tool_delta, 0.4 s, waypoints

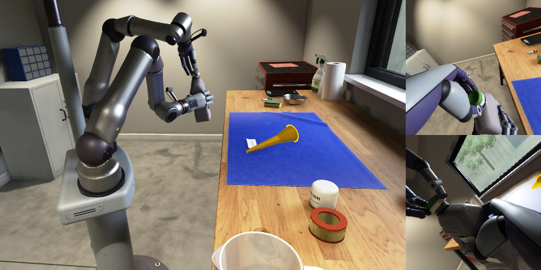R -30 318 1281, 9 12 99, 98 -19 -6, 62, tips 19 15 137, 26 94 138, 5 93 138, -16 93 134. L -46 200 1288, 25 97 4, 26 -2 -97, 34, tips 16 -27 136, 25 -77 138, 5 -77 138, -14 -72 134. Camera 470, -1 38 92, 100 3 0

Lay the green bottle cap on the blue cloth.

R498500500500501499485t505561473i497461491m500476494r501491498 L498500495500500500485t504478494i499514496m500508498r500500500
